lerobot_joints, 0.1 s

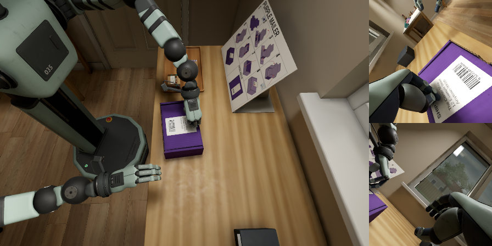R joints 45 80 104 117 -25 7 -106, 534 -257 936, 69 36 -63, 59 22 78, 35, tips 13 15 104, 18 63 105, 3 63 105, -11 64 102. L joints 105 5 48 65 18 -24 -70, 599 -30 864, -1 1 -100, -47 88 1, 0, tips 11 -41 100, 17 -33 102, 3 -41 102, -10 -40 101. Torso joints 684. Base. Camera 655 -360 1476, -11 46 -88, 97 23 0
{"right_j1.pos": 45.4, "right_j2.pos": 80.1, "right_j3.pos": 103.9, "right_j4.pos": 117.3, "right_j5.pos": -24.8, "right_j6.pos": 7.4, "right_j7.pos": -106.0, "right_grip.pos": 43, "right_thumb_x.pos": 13.1, "right_thumb_y.pos": 15.3, "right_thumb_z.pos": 104.4, "right_index_x.pos": 17.6, "right_index_y.pos": 62.9, "right_index_z.pos": 105.1, "right_middle_x.pos": 3.1, "right_middle_y.pos": 62.9, "right_middle_z.pos": 105.3, "right_ring_x.pos": -10.6, "right_ring_y.pos": 63.5, "right_ring_z.pos": 102.0, "left_j1.pos": 105.3, "left_j2.pos": 5.3, "left_j3.pos": 47.8, "left_j4.pos": 65.1, "left_j5.pos": 17.5, "left_j6.pos": -23.7, "left_j7.pos": -70.0, "left_grip.pos": 0, "left_thumb_x.pos": 10.7, "left_thumb_y.pos": -41.5, "left_thumb_z.pos": 99.9, "left_index_x.pos": 16.9, "left_index_y.pos": -33.1, "left_index_z.pos": 101.6, "left_middle_x.pos": 3.3, "left_middle_y.pos": -41.5, "left_middle_z.pos": 101.7, "left_ring_x.pos": -10.0, "left_ring_y.pos": -39.9, "left_ring_z.pos": 100.9, "t1.pos": 684.4, "forward.pos": 0.0, "left.pos": 0.0, "turn_left.pos": 0.0}

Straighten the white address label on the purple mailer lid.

{"right_j1.pos": 45.6, "right_j2.pos": 79.8, "right_j3.pos": 104.0, "right_j4.pos": 116.9, "right_j5.pos": -24.4, "right_j6.pos": 7.4, "right_j7.pos": -105.8, "right_grip.pos": 43, "right_thumb_x.pos": 12.5, "right_thumb_y.pos": 15.9, "right_thumb_z.pos": 104.4, "right_index_x.pos": 17.5, "right_index_y.pos": 63.0, "right_index_z.pos": 105.1, "right_middle_x.pos": 3.2, "right_middle_y.pos": 62.9, "right_middle_z.pos": 105.2, "right_ring_x.pos": -10.6, "right_ring_y.pos": 63.6, "right_ring_z.pos": 102.0, "left_j1.pos": 103.9, "left_j2.pos": 4.9, "left_j3.pos": 47.2, "left_j4.pos": 63.5, "left_j5.pos": 17.4, "left_j6.pos": -24.2, "left_j7.pos": -70.5, "left_grip.pos": 0, "left_thumb_x.pos": 13.7, "left_thumb_y.pos": -41.4, "left_thumb_z.pos": 99.9, "left_index_x.pos": 17.4, "left_index_y.pos": -40.1, "left_index_z.pos": 102.6, "left_middle_x.pos": 3.4, "left_middle_y.pos": -44.0, "left_middle_z.pos": 103.7, "left_ring_x.pos": -10.5, "left_ring_y.pos": -44.9, "left_ring_z.pos": 101.4, "t1.pos": 683.8, "forward.pos": 0.0, "left.pos": 0.0, "turn_left.pos": 0.0}
